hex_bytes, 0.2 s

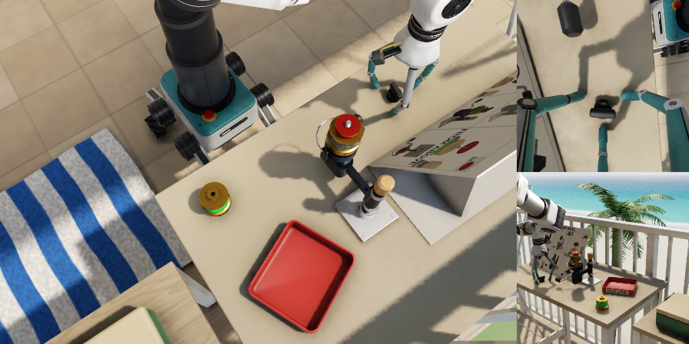R 258 784 491, 0 100 0, 12 0 99, 69, tips 0 -41 199, 35 20 199, -36 21 199. Camera 796, -4 93 37, 100 4 0

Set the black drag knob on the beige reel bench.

8047FD7B980080080096F800800800800800800800800800
